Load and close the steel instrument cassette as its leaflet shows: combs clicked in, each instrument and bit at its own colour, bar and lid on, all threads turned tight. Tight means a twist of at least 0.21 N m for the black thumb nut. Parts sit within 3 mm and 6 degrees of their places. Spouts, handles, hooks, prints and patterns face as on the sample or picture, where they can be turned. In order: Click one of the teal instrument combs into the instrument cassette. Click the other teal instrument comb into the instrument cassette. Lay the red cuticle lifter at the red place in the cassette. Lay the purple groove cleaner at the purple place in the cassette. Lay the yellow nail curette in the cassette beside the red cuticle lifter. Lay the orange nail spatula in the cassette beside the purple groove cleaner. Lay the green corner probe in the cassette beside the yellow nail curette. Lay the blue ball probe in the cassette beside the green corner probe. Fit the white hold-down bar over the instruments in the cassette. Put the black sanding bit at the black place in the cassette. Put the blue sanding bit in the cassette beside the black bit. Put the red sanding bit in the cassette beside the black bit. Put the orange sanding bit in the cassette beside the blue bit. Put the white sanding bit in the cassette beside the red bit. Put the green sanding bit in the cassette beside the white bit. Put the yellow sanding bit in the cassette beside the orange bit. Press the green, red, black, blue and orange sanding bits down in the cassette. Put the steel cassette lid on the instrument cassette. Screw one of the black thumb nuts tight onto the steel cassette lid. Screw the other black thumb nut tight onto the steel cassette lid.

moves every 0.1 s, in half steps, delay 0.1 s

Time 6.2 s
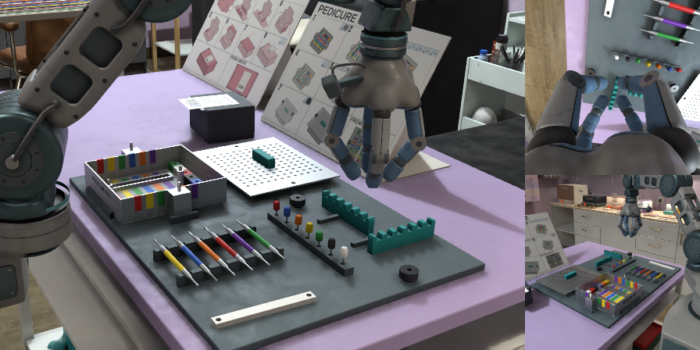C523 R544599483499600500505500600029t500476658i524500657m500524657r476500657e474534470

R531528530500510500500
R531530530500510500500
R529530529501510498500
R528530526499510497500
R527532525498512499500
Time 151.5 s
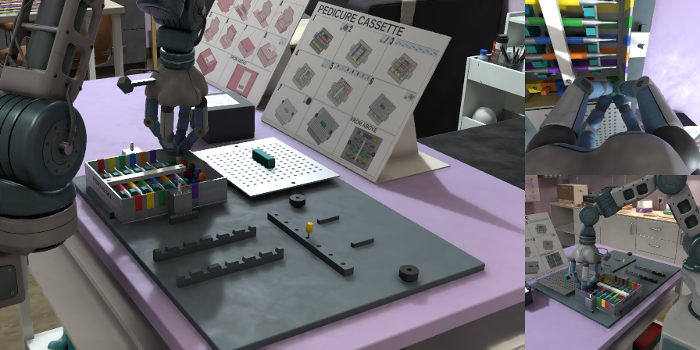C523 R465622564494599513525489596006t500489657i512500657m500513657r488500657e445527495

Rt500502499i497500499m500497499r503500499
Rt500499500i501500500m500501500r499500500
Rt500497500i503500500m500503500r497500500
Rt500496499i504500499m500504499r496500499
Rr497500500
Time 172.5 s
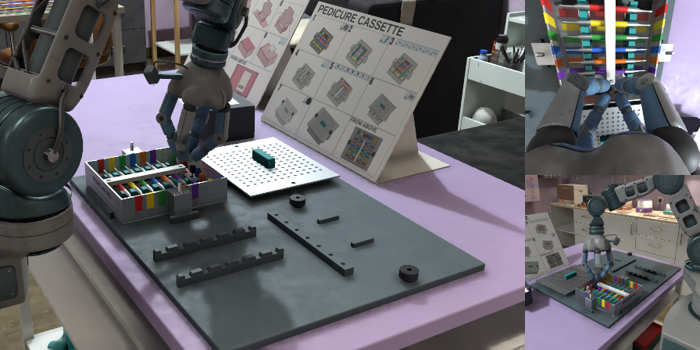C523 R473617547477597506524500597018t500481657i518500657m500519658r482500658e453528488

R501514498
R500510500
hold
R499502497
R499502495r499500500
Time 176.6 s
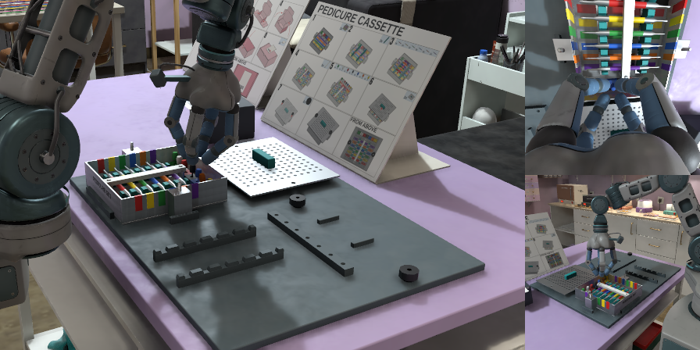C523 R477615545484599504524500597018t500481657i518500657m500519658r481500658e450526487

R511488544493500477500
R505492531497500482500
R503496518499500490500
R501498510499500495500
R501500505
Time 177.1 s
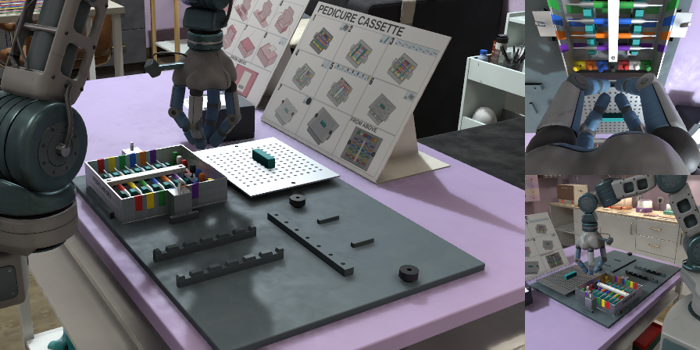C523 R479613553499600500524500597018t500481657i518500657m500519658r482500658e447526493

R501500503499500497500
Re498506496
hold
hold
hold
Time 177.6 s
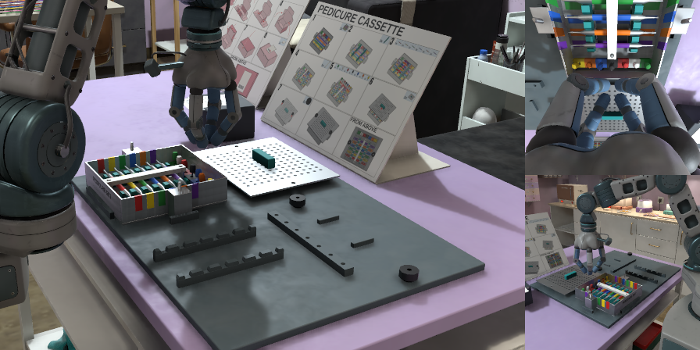C523 R479613554501600500524500597018t500481657i518500657m500519658r482500658e446527493

R491502499496500502500
R481504496489500503500
R470510496481500505500
R458514496474500505500
R458516496473500507500
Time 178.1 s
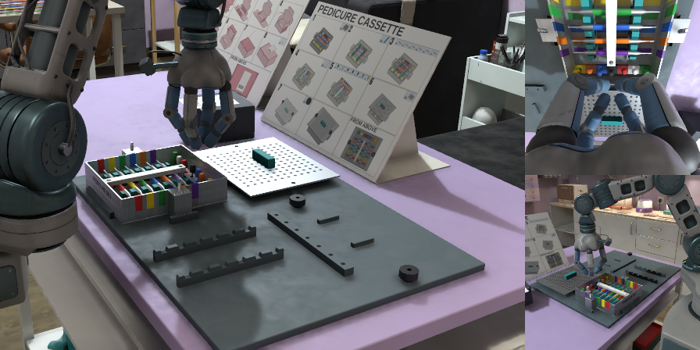C523 R475614553498599490524510597018t500481657i518500657m500519658r482500658e446528499

R465518496478500505500
R480520498486500503500
R492520498
R498516499
R501510498
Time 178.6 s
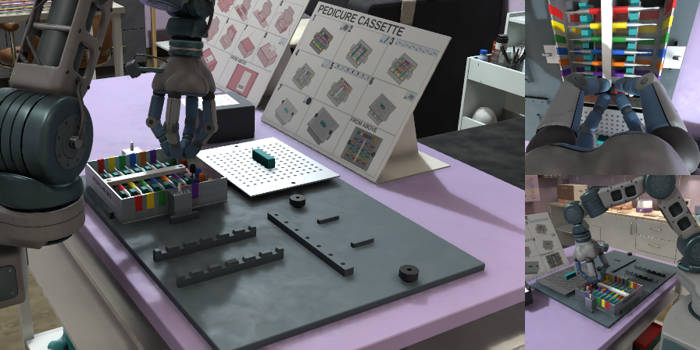C523 R468619552495597477523524594018t500481657i518500657m500519658r482500658e446530505

hold
R504502500
hold
R505500499
hold
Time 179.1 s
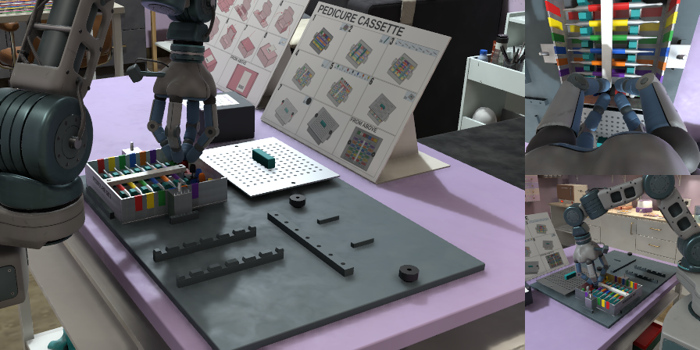C523 R469620552495597477523524594017t500481657i518500657m500517657r482500658e446530505

Rm500502500
hold
R500498500
R500492500m500501501
R500488500
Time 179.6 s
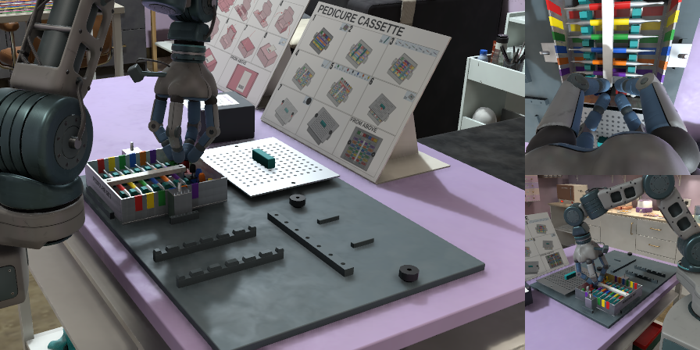C523 R470620551495597477523524594019t500481657i518500657m500519657r482500658e446530505

R500486500m500499500
R500486500
R500488500
R500492500
hold
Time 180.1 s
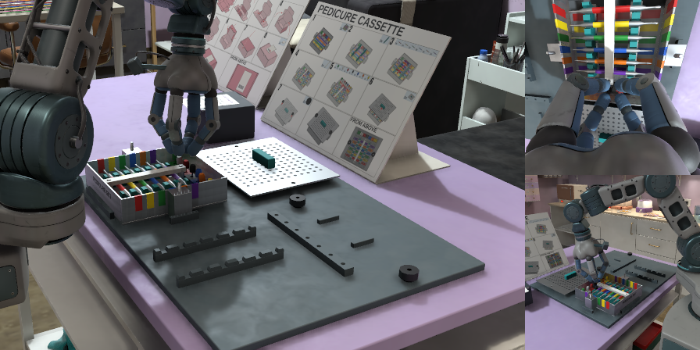C523 R469616551495597477523524594018t500481657i518500657m500519658r482500658e446529504

hold
hold
R503500490507502504500
R510500480514502508500
R518500466522502513500
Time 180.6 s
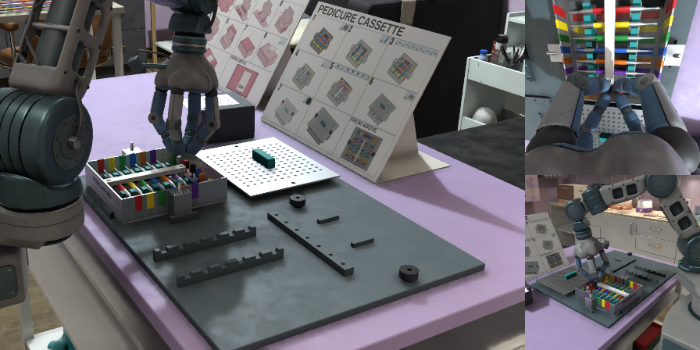C523 R471616549491598483523519596018t500481657i518500657m500519657r482500658e447528500

R521500461529502517500
R522500460533504520500
R521502461528504519500
R513512475520502514500
R504520489
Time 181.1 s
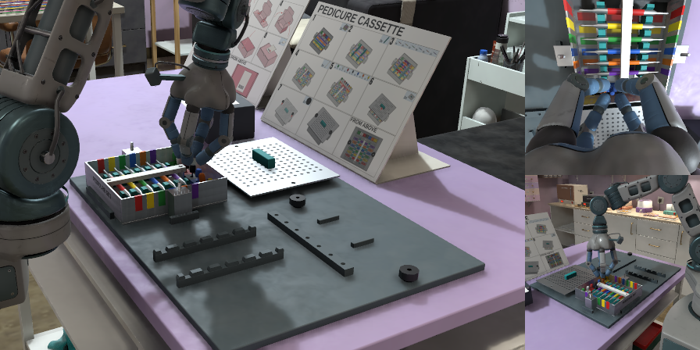C523 R475617541478597505524501597018t500481657i518500657m500519657r482500658e452527485

R500518496503500502500
R501510498
R503504499
R504502500
R504500500
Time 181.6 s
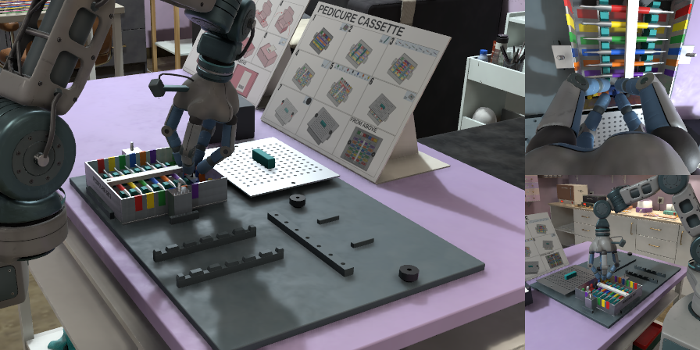C523 R475620541477597506524500597018t500481657i518500657m500519657r482500657e453527485

R505500499r499500500
hold
hold
hold
R500496500r498500500
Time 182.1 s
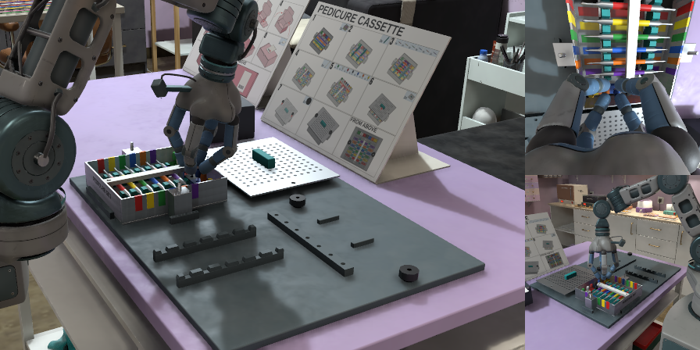C523 R476620541477597506524500597018t500481657i518500657m500519657r482500657e453528485

R500488500
R501480503r499500500
R502478515498500492500
R505480531496500484500r501500500
R508482545495500478500
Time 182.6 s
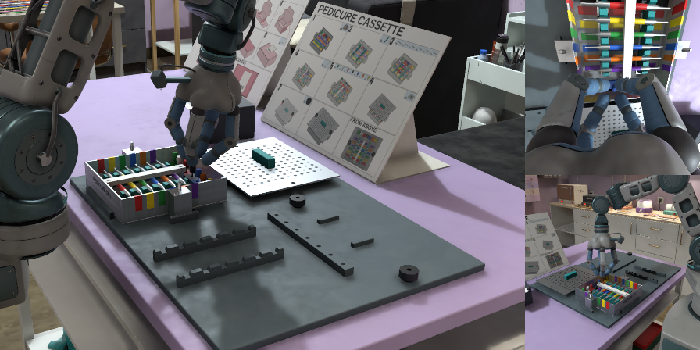C523 R477616544483598505524500597018t500481657i518500657m500519657r481500657e451526486

R511486551492500474500
R509490543493500477500
R505492531496500484500
R503494518499500490500e491506511
R503496511500500493500
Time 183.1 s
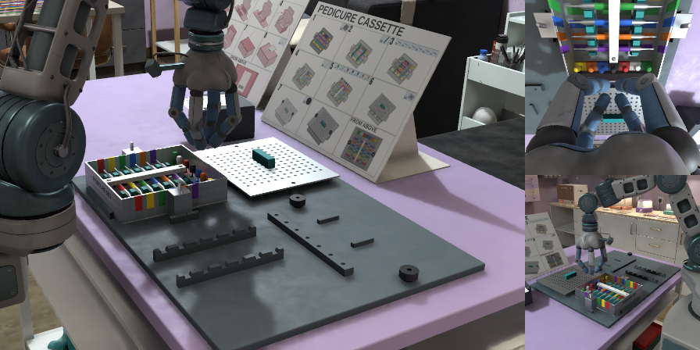C523 R479613554499600500524500597018t500481657i518500657m500519657r482500657e447527493

hold
hold
hold
R502494501t500491500i510500500m500509500r490500500
R505486503
R517484510m500508500r492500500
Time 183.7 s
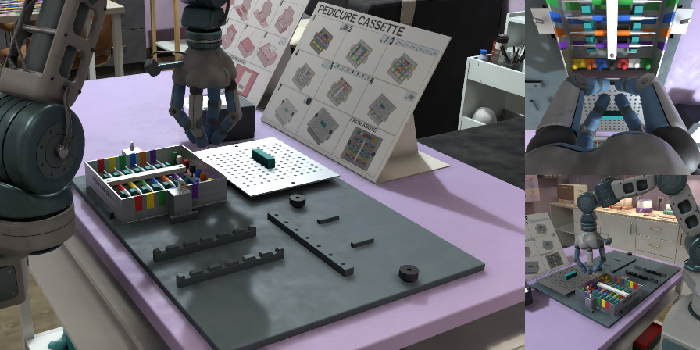C523 R480611554500600500524500597031t500475657i525500657m500524657r475500657e446527493

R531488519i503500500
R543494526
R548496529
R543498526
R534500521
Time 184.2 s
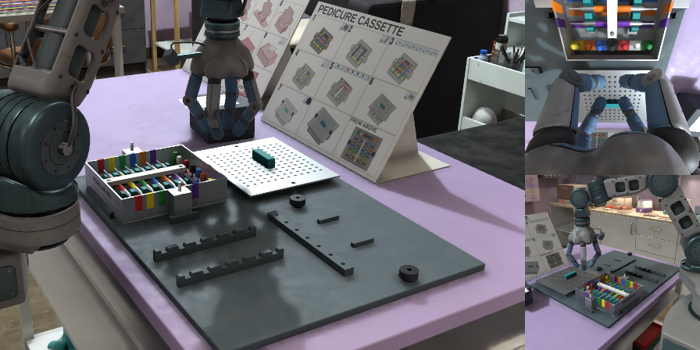C523 R489609560500600500524500597037t500472657i528500657m500528657r472500657e453530500

R526500515
R526504515
R538514523
R548526529
R545534527
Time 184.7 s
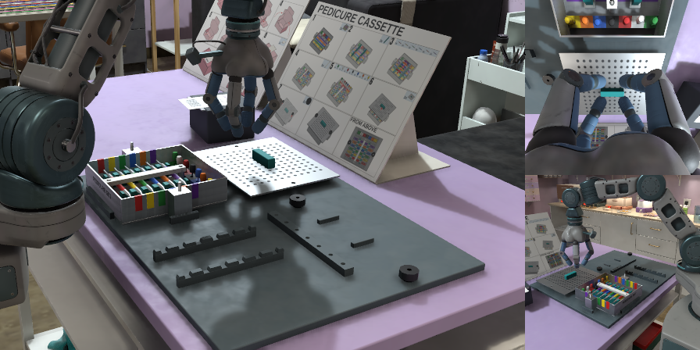C523 R498611565500600500524500597037t500472657i528500657m500528657r472500657e458535508

R534538521
R522532513
R514524508
R507514504
R503508502500500500500
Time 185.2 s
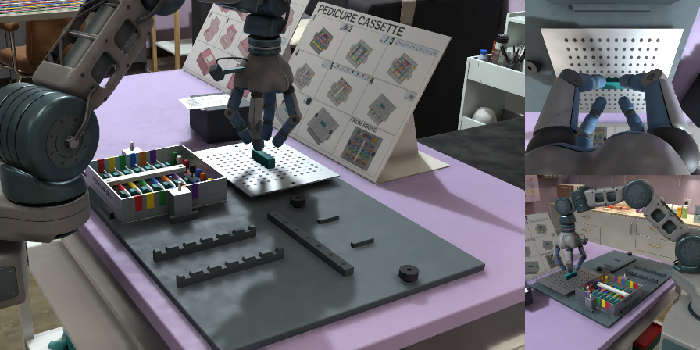C523 R505619569500600500524500597037t500472657i528500657m500528657r472500657e463540513

R502504501
hold
hold
R500512500e502512497
R500522500
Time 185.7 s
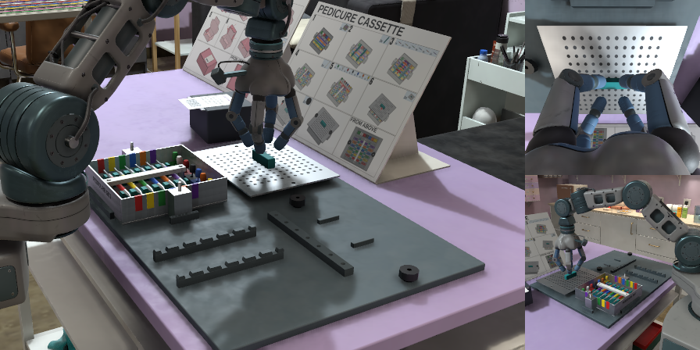C523 R505620570500600500524500597037t500472657i528500657m500528657r472500657e463541513

R501528498
R500528500
R498522499
R500514500
hold
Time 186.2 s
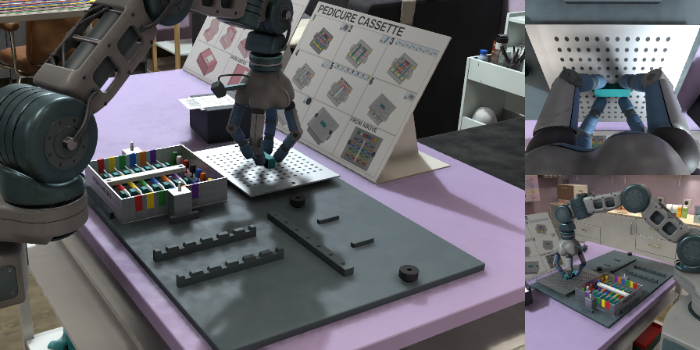C523 R505627569500600500524500597037t500472657i528500657m500528657r472500657e464544513

hold
Rt500504500i495500500m500495500r505500500
hold
Rt500504500i495500500m500495500
Rt500505500i495500500m500495500r505500500
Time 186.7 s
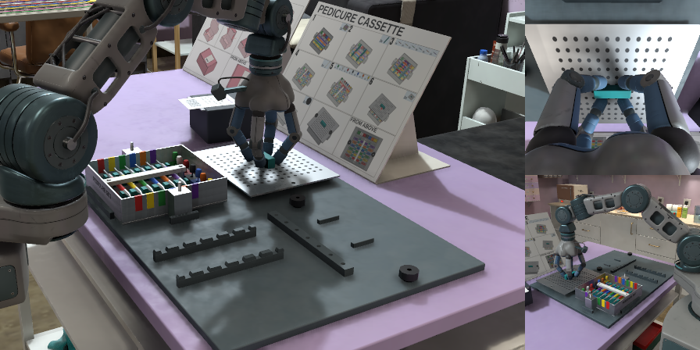C523 R506627569500600500524500597029t500476657i524500658m500524658r476500657e464544513

Rt500502500i499500500m500499500r505500500
Rt500506498i490500496m500490496r509500496
Rt500519489i470500482m500470482r528500483
Rt500530480i456500466m500455466r543500466
Rt500532477i453500460m500453460r546500461
Rt500531479i454500461m500454461r545500462
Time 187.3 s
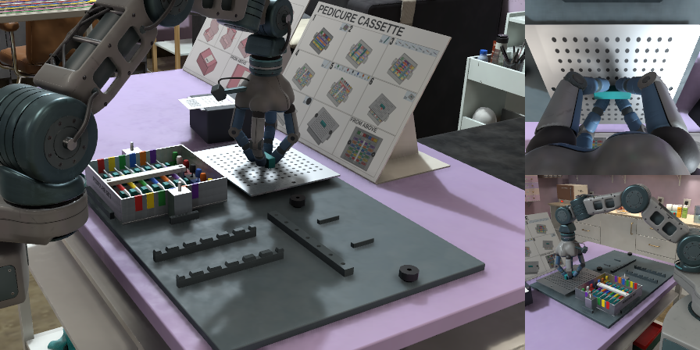C523 R506628569500600500524500597020t500481655i520500656m500520656r480500656e464544513

Rt500530479
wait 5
R498496499
hold
hold
hold
R500488500
R498476499
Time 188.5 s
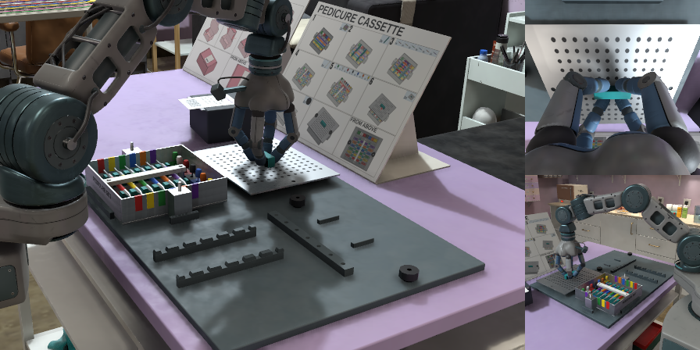C523 R505627569500600500524500597020t500481655i520500656m500520656r480500656e464543513

R488456493
R476438486
R452434471
R431442459
R416462450
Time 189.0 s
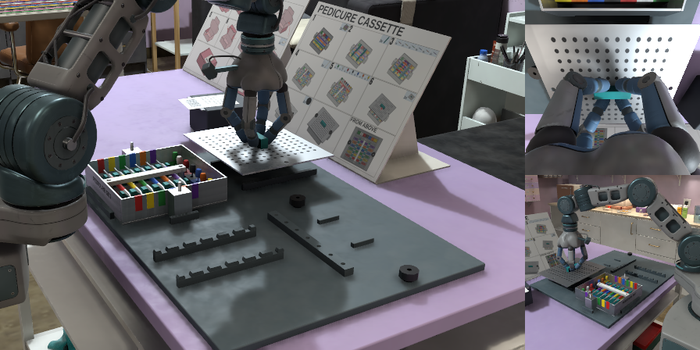C523 R498614565500600500524500597020t500481655i520500656m500520656r480500656e456534505

R410480444
R406492443
R406496443
R411500446
R418502451
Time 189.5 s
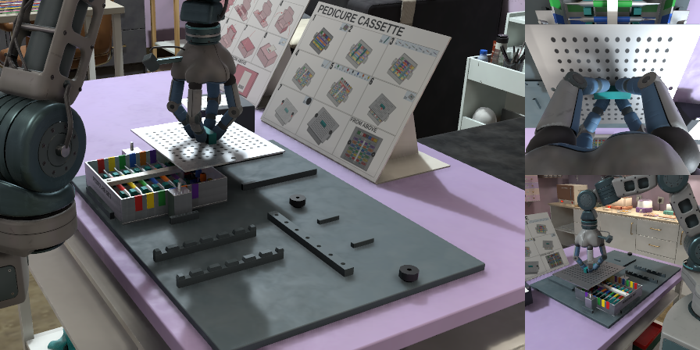C523 R474610551501600500524499597020t500481655i520500656m500520656r480500656e442523487

R431504459
R445506467
R462508477
R474508485
R484508492
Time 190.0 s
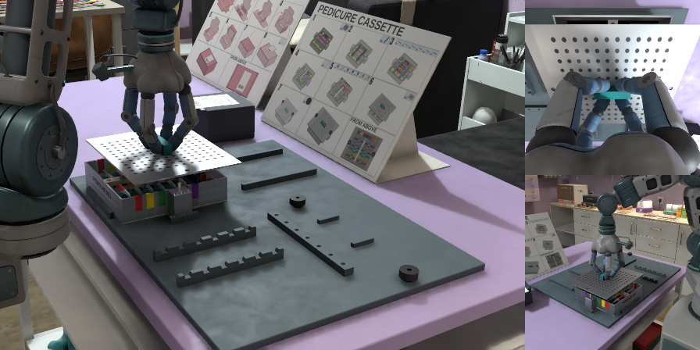C523 R460612542500600500524500597020t500481655i520500656m500520656r480500656e436520478

R493506496t500529480
R498502499
hold
hold
R500502500
R500506500
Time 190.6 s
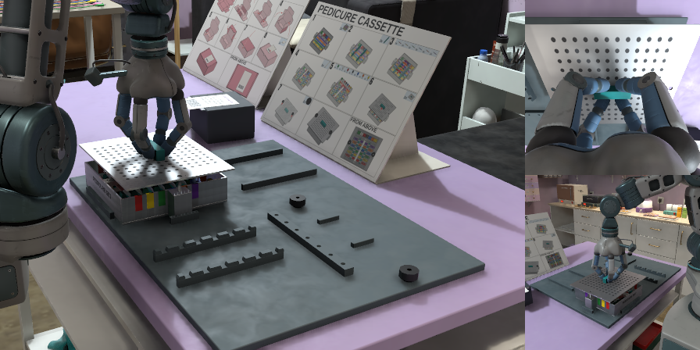C523 R458614541500600500524500597020t500481655i520500656m500520656r480500656e436520478

R500508500503500499500
R498510499
R498510499
R500510500e497508501
R500510500
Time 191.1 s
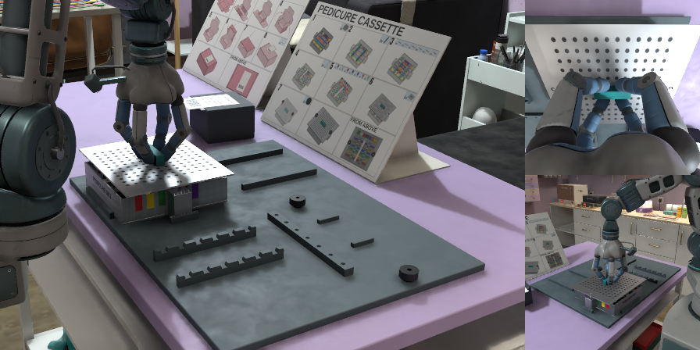C523 R458616541500600501524499597020t500481655i520500656m500520656r480500656e435521479

R499510497
R500508500
R502508501
R500504500
hold
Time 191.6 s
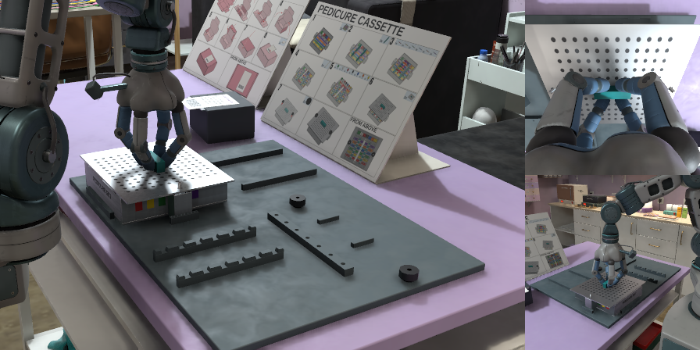C523 R458619541500600501524499597020t500481655i520500656m500520656r480500656e436522479

hold
hold
hold
R500502500
hold
hold
R500498500
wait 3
R500500500t500524486i461500471m501461470r538500471
Rt500510495i483500491m500483491r516500491
Rt500499500i501500500m500501500r499500500
Rt500497500i503500500m500503500r497500500
Rt500497500i504500500m500504500r496500500
hold
Rt500499500
hold
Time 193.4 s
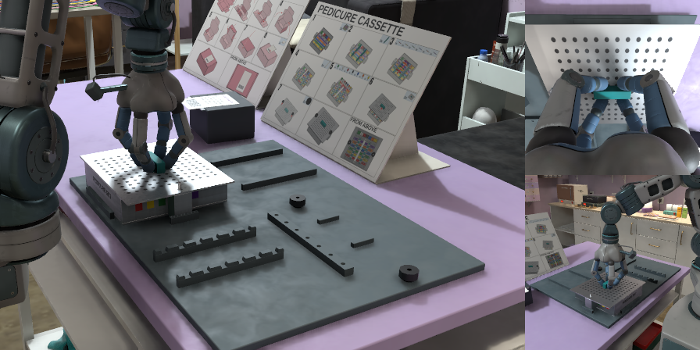C523 R458619541500600501524499597030t500476656i525500657m500525657r475500656e436522479

hold
R500490500
R500480500
R503470499
R510466499500496500500
R529472494500486500500t500499500i502500500m500502500r499500500
R547480491500474500500t500498501r498500501
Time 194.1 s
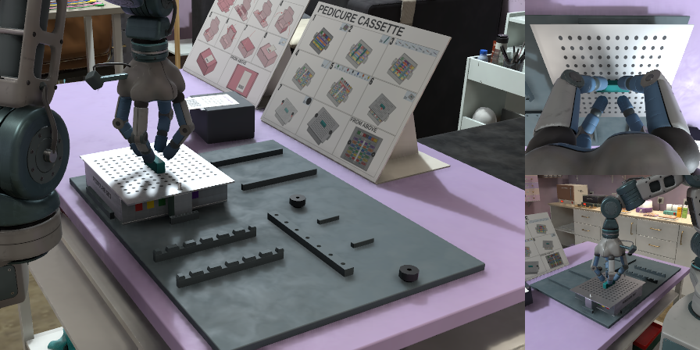C523 R460613541500600501522499598030t500476656i525500657m500525657r475500656e436521477

R563490489500466500500t500497502i502500501m500502501
R572494489500462500500t500497501i502500501m500502501r498500501
R574498489498462499500
R575500487498462499500m500501500
R575500487498460499500r499500500
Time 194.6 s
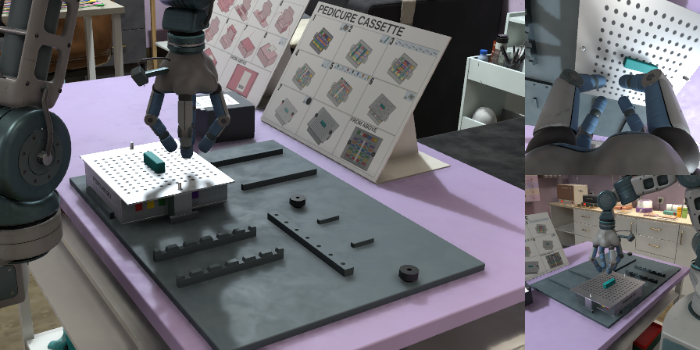C523 R477611538499600501490499599036t500472657i527500657m500528658r473500657e442523479

R574500489501460498500
R574500489501460498500
R574502489499460497500
R576506490498460499500
R575510487498462499500
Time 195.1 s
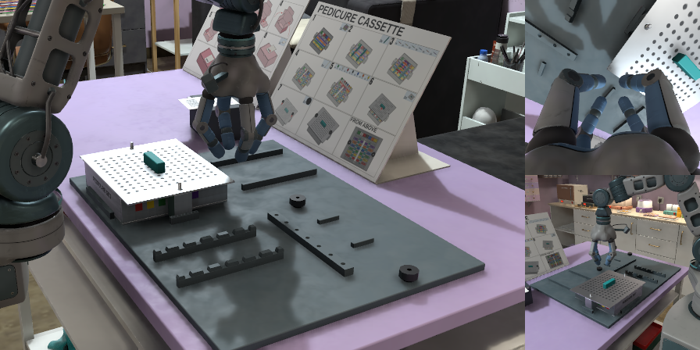C523 R497611535499600501455499589037t500472657i528500658m500528658r472500657e452527483

R575520487499462497500
R573532488501460498500
R563542491501466498500
R552546491499474497500e535536512
R535540496499482497500
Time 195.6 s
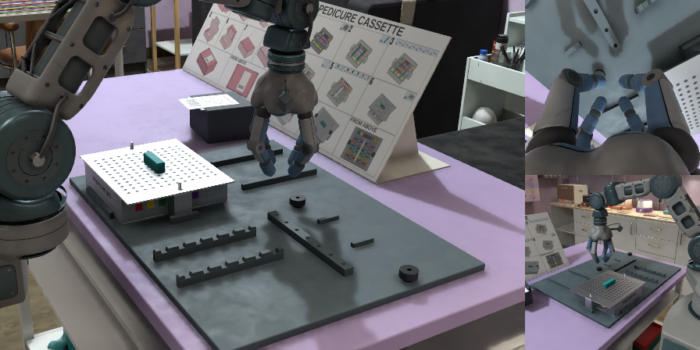C523 R517620531499600500427500568037t500472657i528500658m500528657r472500657e464535487

R521530496501488498500
R513520498501494498500
R505512499500496500500
hold
R500502500
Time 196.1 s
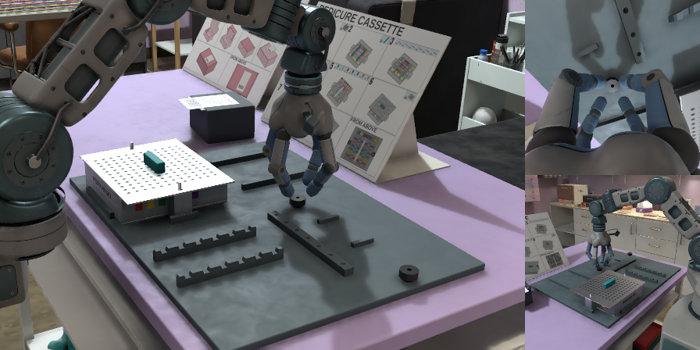C523 R520625531499600500422500563037t500472657i528500658m500528657r472500657e467538488

R500500500
hold
hold
R500510500
R497520501
R497526501
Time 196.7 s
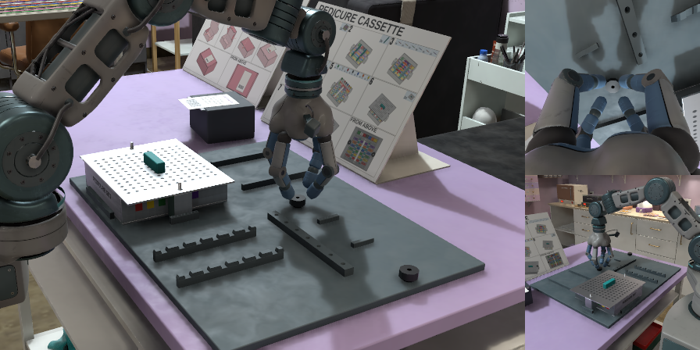C523 R520627531500600500422500563037t500472657i528500658m500528657r472500657e467538489

R498524499
R500520500
R500512500
hold
hold
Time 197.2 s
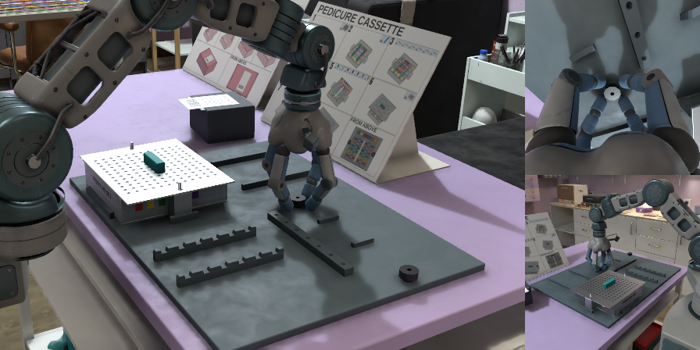C523 R520631531500600500422500563037t500472657i528500658m500528657r472500657e468540489

R500500500t500504500i495500500m500495500r505500500
hold
Rt500504500i495500500m500495500r505500500
Rt500501500i497500499m500498499r502500499
Rt500505498i492500497m500492497r508500497
Rt500502500i497500499m500497499r503500499
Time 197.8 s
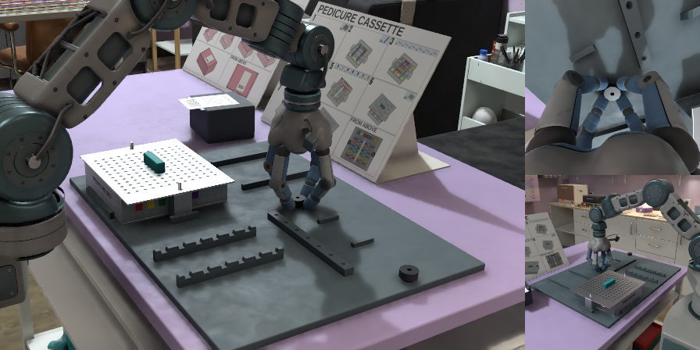C523 R520631531500600500422500563027t500476657i522500657m500523657r478500657e468540489

Rt500505498i491500497m500491497r509500497
Rt500508496i485500493m500486493r515500493
Rt500510495i483500491m500484492r517500491
Rt500509496r516500492
Rt500508496
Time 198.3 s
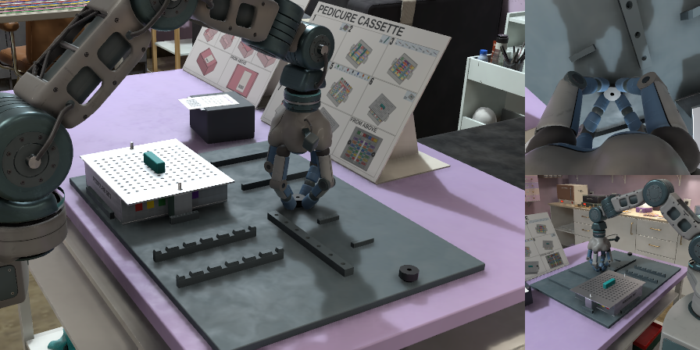C523 R520631531500600500422500563021t500480656i519500656m500519656r480500656e468540489

Ri484500492
hold
hold
R500490500
R497474501
R487452506500494500500
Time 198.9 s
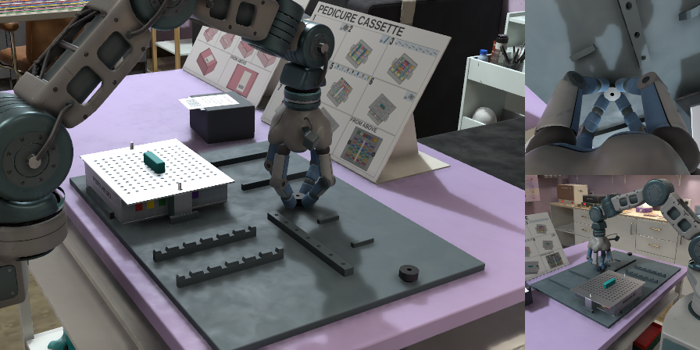C523 R520629531500600500422500563021t500480656i519500656m500519656r480500656e467539489

R475434511500486500500
R455424520500478500500
R438426526500470500500
R428446531500464500500
R425466532499462502500
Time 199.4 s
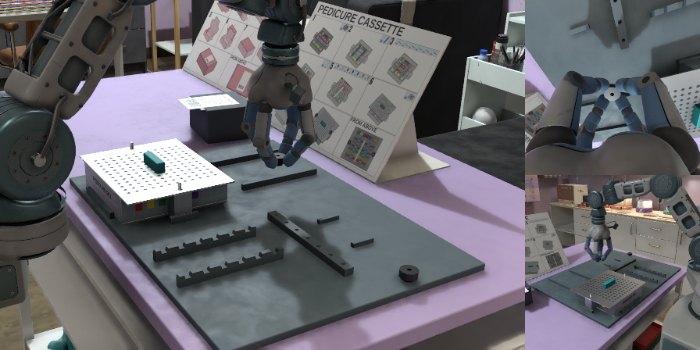C523 R507612536500600501410500544021t500480656i519500656m500519656r480500656e457530487

R425484532499462502500
R422494533500460500500
R422498533500460500500
R422498533499462502500
R422500533499462502500
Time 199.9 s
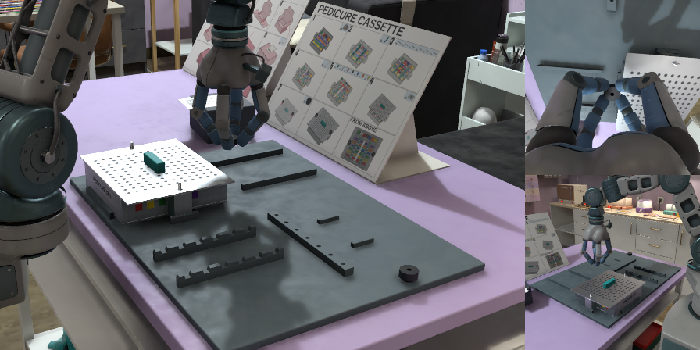C523 R487609545500600500400500510021t500480656i519500656m500519656r480500656e447526487

R422500533500462500500
R422500533500462500500e476500504
R424500534501460503500
R425500532501460503500
R424500534500462500500
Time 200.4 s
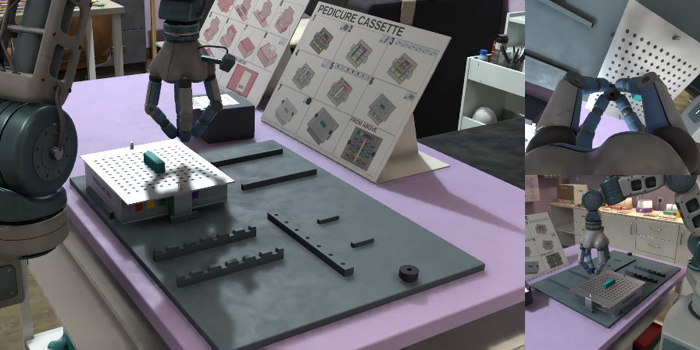C523 R466609554500600500404500474021t500480656i519500656m500519656r480500656e441525489

R422500533500462500500
R423502531500462500500
R431504529500464500500
R441506525499470502500
R454508519501478503500
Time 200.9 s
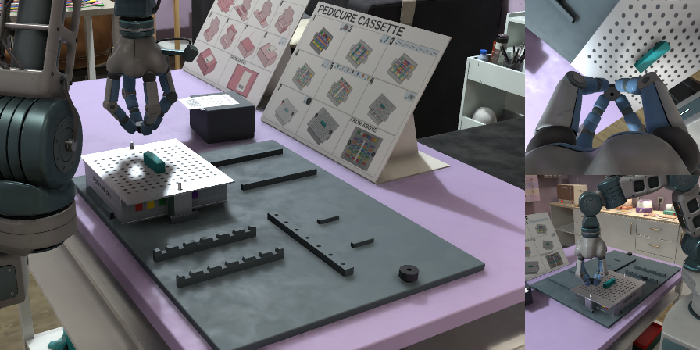C523 R447610561500600500417500444021t500480656i519500656m500519656r480500656e435524494

R469510512502486501500
R481510508502492501500
R492508505500496500500
R499504502500498500500
Rt500507497
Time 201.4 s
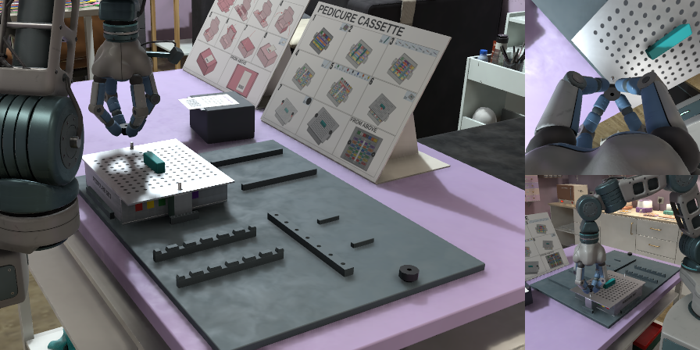C523 R443612564500600500422500438021t500480656i519500656m500519656r480500656e434524495

hold
hold
R503502499
R505506499
R507508497
R507508497
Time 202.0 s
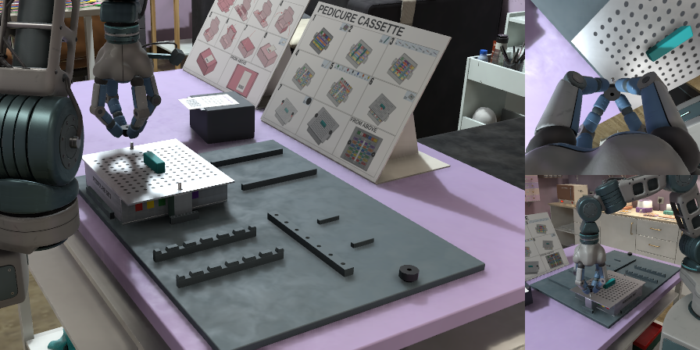C523 R443613563500600500422500438021t500480656i519500656m500519656r480500656e435525495

R507508500
R505510499
R503512499
R501512498
R502510501
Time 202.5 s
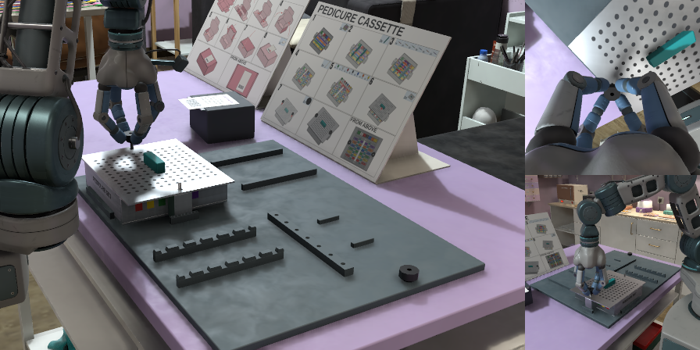C523 R445616563500600500422500438021t500480656i519500656m500519656r480500656e435525496

R502510501r517501491
R500512500
R500510500
R500506500
hold
